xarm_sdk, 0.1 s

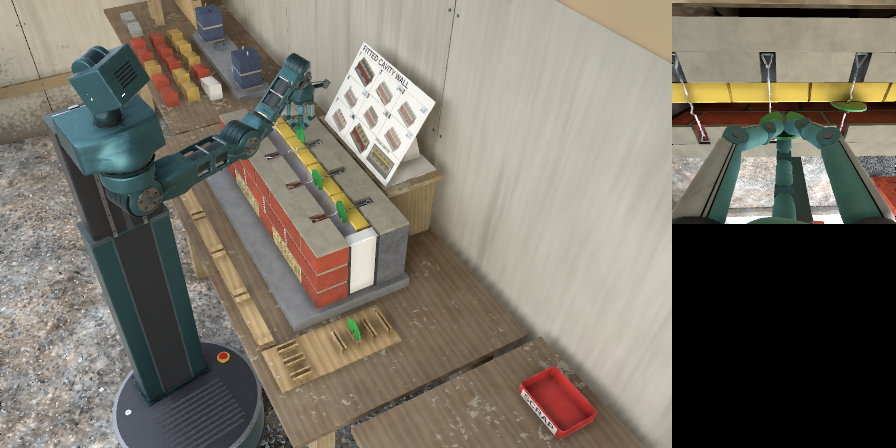R -96 601 1136, 2 -3 -100, 77 -64 3, 3, tips 0 -10 153, 8 5 153, -9 5 153. Base. Camera 1275 -312 2245, -58 45 -68, 61 79 0
arm.set_servo_cartesian([-96.0, 601.4, 1135.7, 178.3, 0.7, 50.3])
arm.set_gripper_position(20)
arm.move_thumb(0.0, -9.8, 152.6)
arm.move_index(8.2, 4.7, 153.1)
arm.move_middle(-9.4, 5.4, 152.9)
base.move(0.0, 0.0, 0.0)

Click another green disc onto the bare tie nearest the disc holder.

arm.set_servo_cartesian([-120.7, 594.5, 1108.4, 179.9, 0.4, 50.5])
arm.set_gripper_position(0)
arm.move_thumb(0.0, -6.5, 151.1)
arm.move_index(5.5, 2.9, 151.7)
arm.move_middle(4.1, -2.3, 144.8)
